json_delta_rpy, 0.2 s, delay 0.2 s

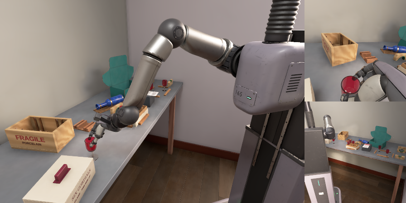R 630 -162 81, 63 11 -77, 17 -99 0, 22, tips 12 15 104, 12 62 105, 5 37 59, -8 34 53. Base. Camera 560 419 468, -26 -88 -39, -96 28 0

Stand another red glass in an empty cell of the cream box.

{"arm": {"position": {"x": -2.5, "y": -2.9, "z": 39.4}, "rotation": {"roll": -0.2, "pitch": -0.3, "yaw": 0.0}, "grip": 0.09, "middle": {"middle_x": 0.0, "middle_y": 0.1, "middle_z": -1.6}, "ring": {"ring_x": 0.0, "ring_y": 0.0, "ring_z": -1.1}}}
